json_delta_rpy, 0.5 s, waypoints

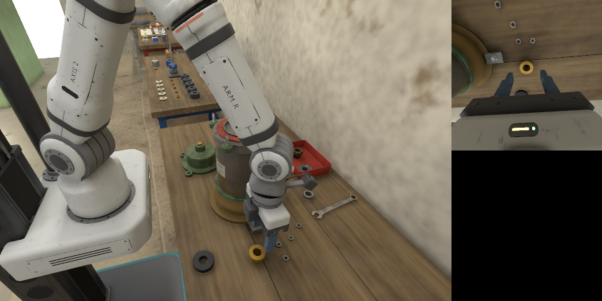R 425 -205 104, 0 1 -100, 4 -100 -1, 57. Base. Camera 260 -515 582, 21 79 -58, 96 -26 -2

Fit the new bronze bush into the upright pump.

{"arm": {"position": {"x": -7.8, "y": 2.5, "z": -68.8}, "rotation": {"roll": -0.6, "pitch": 0.1, "yaw": 0.0}}}
